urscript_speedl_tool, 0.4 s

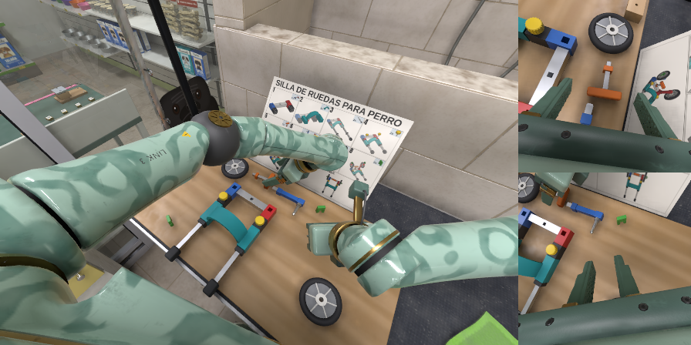R 142 439 206, -2 82 56, 100 0 3, 28. L 47 519 433, -58 75 32, 49 1 87, 88. Base. Head 22 50. Camera 598, 0 77 64, 100 0 0

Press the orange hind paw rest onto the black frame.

speedl(in_tool([0.000, 0.000, 0.000, 0.00, 0.00, 0.00]), a=5) # right
rq_move(190) # right
speedl(in_tool([-0.036, 0.014, 0.087, 0.04, -0.02, -0.05]), a=5) # left
rq_move(51) # left
set_base([0.000, 0.000, 0.000])
set_head([0.00, 0.00])
